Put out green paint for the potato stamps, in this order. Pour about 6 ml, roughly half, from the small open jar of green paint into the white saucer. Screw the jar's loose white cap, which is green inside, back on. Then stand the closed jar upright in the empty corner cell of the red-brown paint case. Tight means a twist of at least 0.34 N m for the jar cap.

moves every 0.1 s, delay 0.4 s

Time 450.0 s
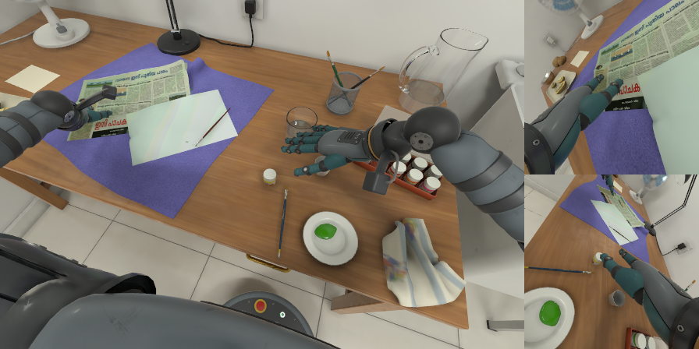C558 R531609315502600499422502563048t569588587i535646593m506656599r477645597l451624582e594573254 L383628358500600499562499421049t569412587i534354593m506343598r477352593l451376582e395562273

R454512488500494498500 L488508496498499500500
R453512489 L495510497
R453513490500499500500 L499511498
R454514491 L501511497
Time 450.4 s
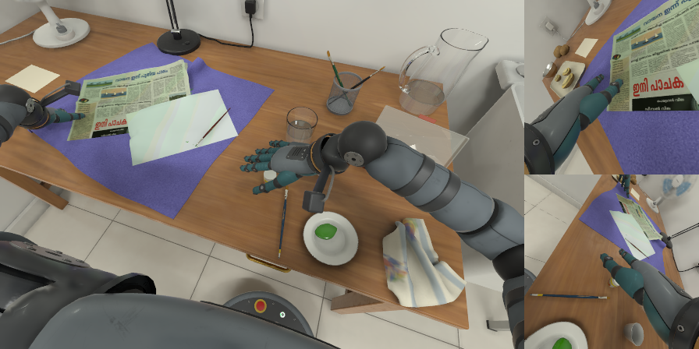C559 R510613314506600498417507555048t569588587i535646593m506656599r477645597l451624582e582575267 L367625361503600493564492424049t569412587i534354593m506343598r477352593l451376582e396562281

R454513491e461504510 L501509497
R456513492e464495512 L502507498
R461513494e467496509 L502505498
R468513495 Lm500503504
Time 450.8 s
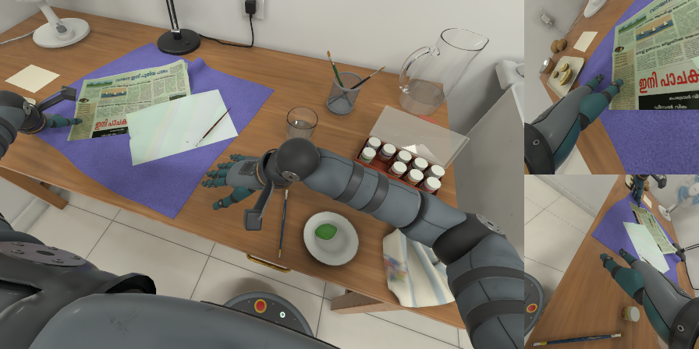C559 R489618310509600498414509550048t569588587i535646593m506656599r477645597l451624582e566579275 L364630361504599491565490424049t569412587i534354593m506343598r477352593l451376582e399566284

R476512496 Lm500504505
R486510497 L502502496m500505506
R494510498 Lm500505507
R498510498
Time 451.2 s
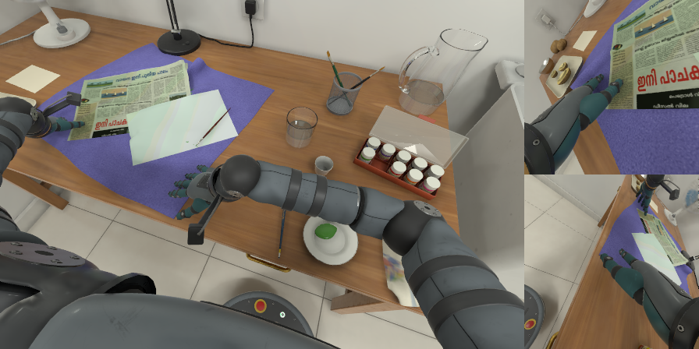C559 R469625308509600498414509550048t569588587i535646593m506656599r477645597l451624582e550579280 L364633362502600492565493424050t569412587i534353592m505340594r477352593l451376582e400568285

R500508499e497507495 Li500501502m501506508
R501506499e497507495 Lm501507509
R501505499
Lm501507509
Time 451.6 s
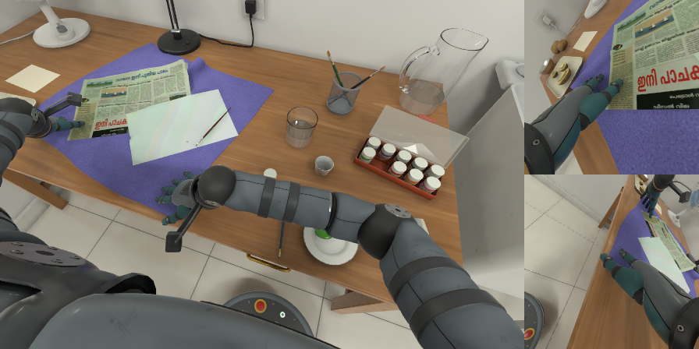C559 R462630307509600498414509550048t569588587i535646593m506656599r477645597l451624582e543581279 L364633362502600493565493424050t569412587i534353592m505340594r477352593l451376582e400568284

Rm500499501r500503496 Lm501507509
Rr500504495 Lm501507510
Li500501500m501508510
Rm499499501r500501498
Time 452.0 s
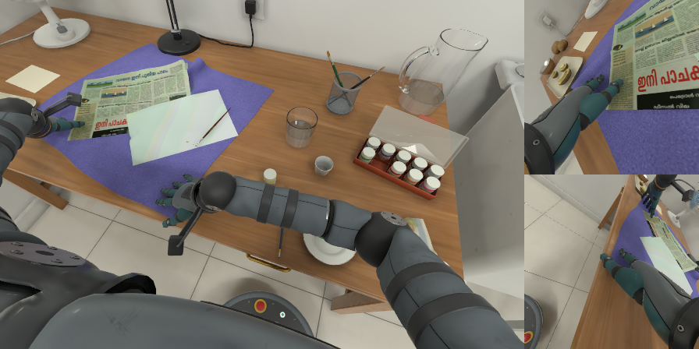C559 R461632307507600499414507550049t569588587i535646593m506658597r477645597l451624582e543584277 L363633362502600493565493424050t569412587i534354593m506341595r477352593l451376582e400568285

Rm499498501 Li500500499m501508510
Rm499498501 Li500500498
R504502499m500499500 L504504494i500499497
R508502498499499498500m500500498 L507503491497499498500i501499496m501508510
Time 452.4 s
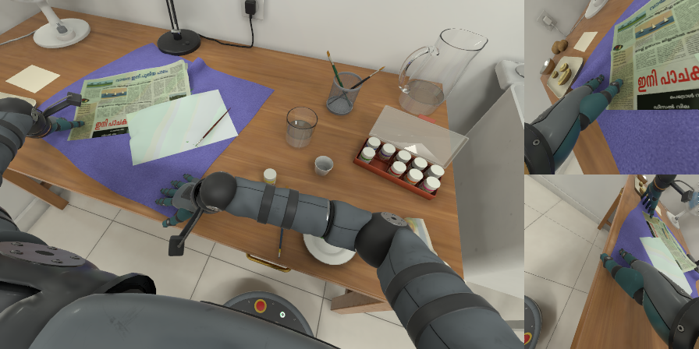C558 R461634302507600499413507549049t569588587i535646593m506657597r477648593l451624582e544586273 L363635355502600493566494425049t569412587i534355594m506342596r477352593l451376582e400570278

R513501498m500500498 L510503487497497498500i501498495
R516501498499498498500m500501497 L513503484498497498500i501497494
R518501498m499501496 L514503483498496498500i500496493
R519501497499498499500m499501496 L514502482497496498500i500498496m499508510e492485493
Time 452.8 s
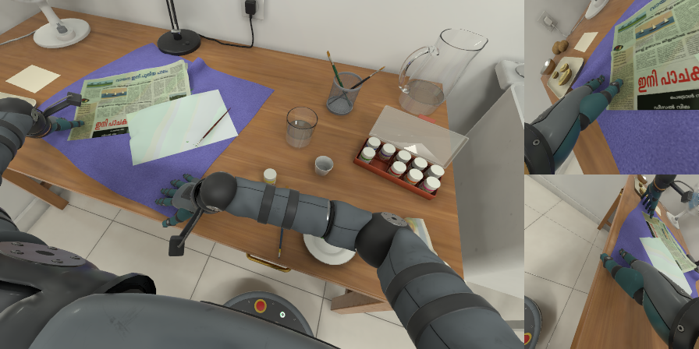C558 R461634302507600499413506549049t569588587i535646593m506657598r477648593l451624582e544586273 L363635355501600493566494425049t569412587i534355595m506342597r477352593l451376582e400570278

R521501497499498499500m499501496 L515502481497496498500i500500499m499509510
R521501497499498499500m500501495 L516502480498495498500
R521500497499498499500m500502495 L518502481498495497500i500499499e497464508
R521500497500498499500 L519503480497495497500e505457516
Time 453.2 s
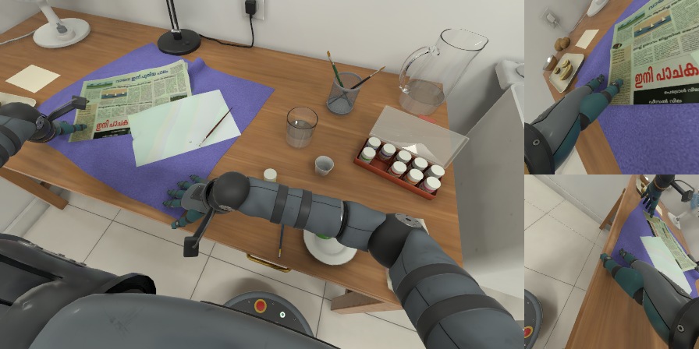C559 R467632306507600499412507548049t569588587i535646593m506658596r477648593l451624582e549584277 L368633358501600494568495427049t569412587i535354593m507343597r477352593l451376582e396563279

R521500497500497499500m500498503 L518502478497495497500m499508509e507463516
R521500497m500496507 L517502478498495497500
R520500497500498500500m500496507 L516502479498495497500
R519500497500497500500 L516503480498495498500
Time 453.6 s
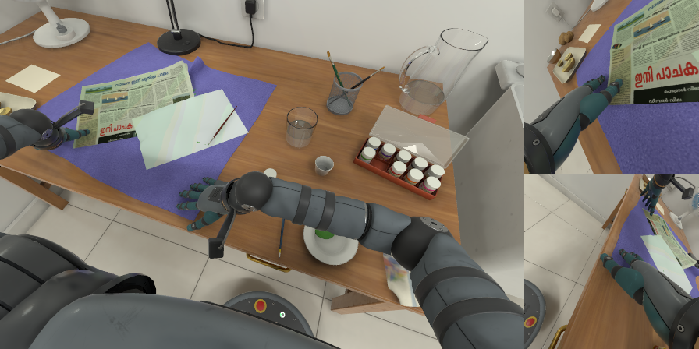C559 R476632305508600499411508545050t569588587i535646593m505660592r477648593l451624582e557584275 L374633352502600494572494431048t569412587i534355595m506343598r477352593l451376582e393549279

R519500497m501497506 L516503481498495498500
R518500497499498499500 L515503483498496497500
R515501498499498499500m501496506 L513502485498496497500
R513501498 L511503486
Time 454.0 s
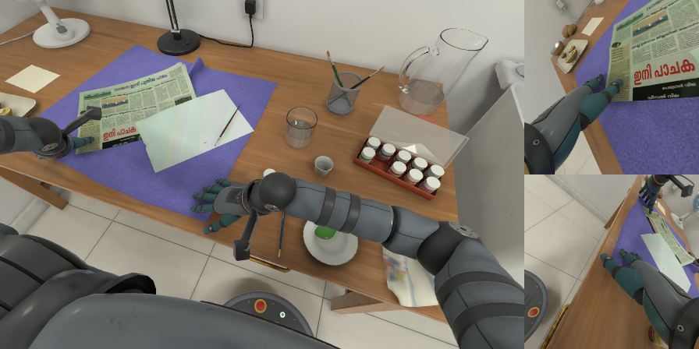C558 R485635299508600499409508540050t569588587i535646593m505659593r477648593l451624582e566586269 L380635339503600494577494437049t569412587i535354593m506343598r477352593l451376582e396538278

R510501498500499499500m500495507 L509503488498497498500
R506501498m500495507 Lm500507509
Rm500495507
Rm500495507
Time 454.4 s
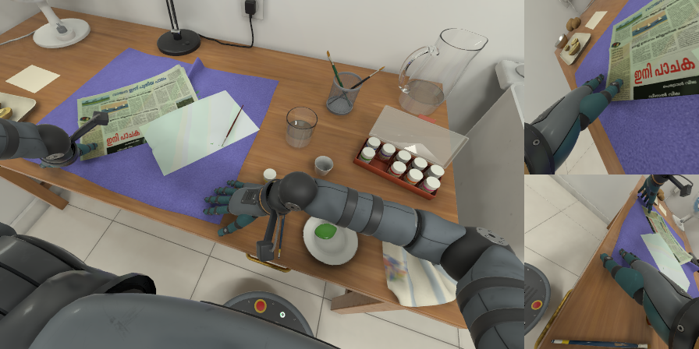C558 R492635299508600499407507537050t569588587i535646593m506659595r477648593l451624582e573584266 L385635333503600494581494441049t569412587i535354593m505344598r477352593l451376582e397534278

hold
L502499496
Rm499495507 L502488496
L507480496499502497500m499506507
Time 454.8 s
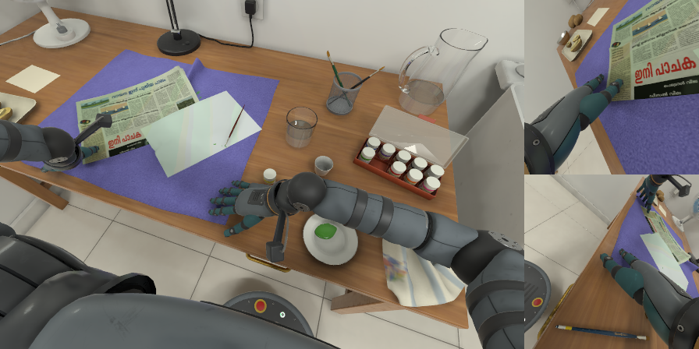C558 R495634298507600500407507536049t569588587i535646593m506658596r477648593l451624582e575584265 L387635331503600493582494443049t569412587i535354593m506343598r477352593l451376582e397533278

L518478496499506499500m499501501
L529483496500511500500m500495494
L538492495501515500500m500494492
L543499494501517500500e500500500
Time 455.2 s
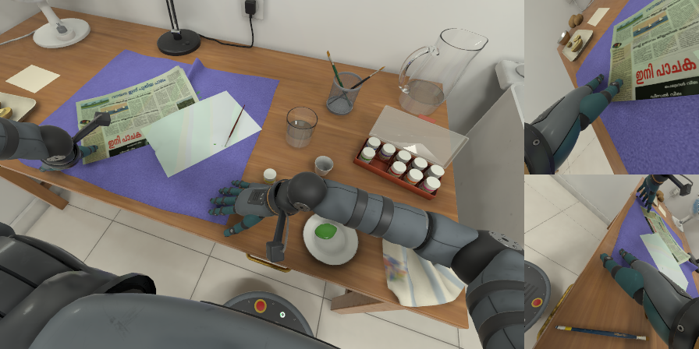C558 R495634298507600500407507536049t569588587i535646593m506657597r477648593l451624582e575584265 L387632331504600493582493443047t569412587i535354593m506347603r477352593l451376582e398530278

Rm500494506 L545502494501517500500e499507503
L545502494501517500500m500499499e497510502
L545501494501517500500e496513502
L545501494501517500500e496517503
